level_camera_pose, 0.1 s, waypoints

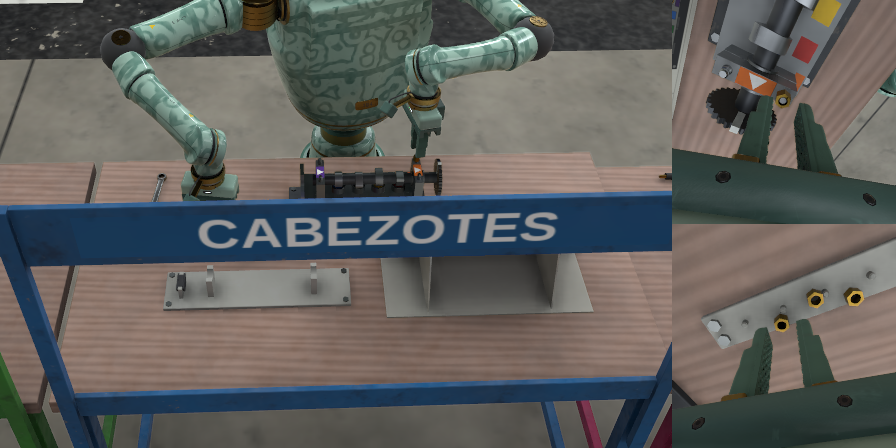R -250 1313 1334, 0 100 2, -99 0 11, 23. L 189 1193 1440, 0 100 1, -27 -1 96, 21. Base. Camera 1359, 1 70 71, 100 -1 0
R438828583500600502401500511023 L547798610500600501473499596021 B500500500

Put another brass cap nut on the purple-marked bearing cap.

R438832583500600502400500508023 L547798610500600500474499597021
